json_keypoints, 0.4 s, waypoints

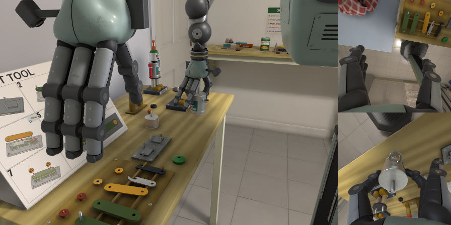R 364 -181 949, 0 -1 -100, 51 86 -1, 47, tips 0 -36 144, 23 88 141, 0 29 146, -23 92 138. L 356 432 1147, 0 0 -100, 0 -100 0, 126, tips 0 76 145, 23 -74 147, 0 -74 147, -23 -74 147. Base. Camera 201 685 1269, 28 -88 -39, -96 -30 -1
{"right": {"points": [364.4, -180.5, 1069.4, 346.8, -210.1, 949.6, 381.1, -152.3, 949.2], "thumb": [0.0, -36.2, 144.5], "index": [23.0, 88.0, 140.6], "middle": [0.0, 28.7, 146.3], "ring": [-23.0, 92.5, 137.6]}, "left": {"points": [356.8, 432.5, 1266.7, 356.5, 359.1, 1146.9, 356.5, 505.2, 1146.5], "thumb": [0.0, 75.7, 144.9], "index": [23.0, -74.0, 146.6], "middle": [0.0, -74.0, 146.6], "ring": [-23.0, -74.0, 146.6]}, "base": [0.0, 0.0, 0.000]}

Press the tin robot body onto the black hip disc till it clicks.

{"right": {"points": [389.2, -214.8, 1102.5, 390.0, -240.8, 982.4, 386.7, -188.6, 982.5], "thumb": [0.0, -4.3, 133.9], "index": [23.0, 89.3, 139.7], "middle": [0.0, -16.5, 123.4], "ring": [-23.0, 84.3, 142.6]}, "left": {"points": [356.9, 431.9, 1266.9, 356.5, 358.7, 1147.1, 356.5, 504.8, 1146.8]}, "base": [0.0, 0.1, 0.000]}
